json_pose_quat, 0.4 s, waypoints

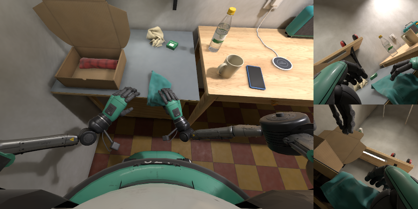R 449 -29 -16, 81 43 -41, 36 19 91, 83, tips 15 -2 124, 21 96 125, 4 96 125, -12 97 122, -28 97 106. L 384 104 73, 61 -43 -67, -54 40 -74, 69, tips 15 -5 124, 21 -89 125, 4 -89 125, -12 -90 122, -28 -91 109. Base. Head 0 55. Camera 128 0 543, 46 0 -89, 0 -100 0
{"right": {"position": [0.449, -0.029, -0.016], "rotation": [0.279, 0.434, 0.719, 0.466], "gripper": 0.083, "thumb": [0.015, -0.002, 0.124], "index": [0.021, 0.096, 0.125], "middle": [0.004, 0.096, 0.125], "ring": [-0.012, 0.097, 0.122], "little": [-0.028, 0.097, 0.106]}, "left": {"position": [0.384, 0.104, 0.073], "rotation": [0.188, -0.415, 0.814, -0.360], "gripper": 0.069, "thumb": [0.015, -0.005, 0.124], "index": [0.021, -0.089, 0.125], "middle": [0.004, -0.089, 0.125], "ring": [-0.012, -0.090, 0.122], "little": [-0.028, -0.091, 0.109]}, "base": [0.000, 0.000, 0.000], "head": [0.001, 0.959]}

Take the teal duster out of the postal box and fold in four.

{"right": {"position": [0.442, -0.031, -0.012], "rotation": [0.277, 0.431, 0.721, 0.467], "gripper": 0.057, "thumb": [0.015, 0.010, 0.124], "index": [0.021, 0.081, 0.125], "middle": [0.004, 0.084, 0.125], "ring": [-0.012, 0.085, 0.122], "little": [-0.028, 0.087, 0.110]}, "left": {"position": [0.384, 0.103, 0.074], "gripper": 0.070, "index": [0.021, -0.090, 0.125], "middle": [0.004, -0.088, 0.125]}}
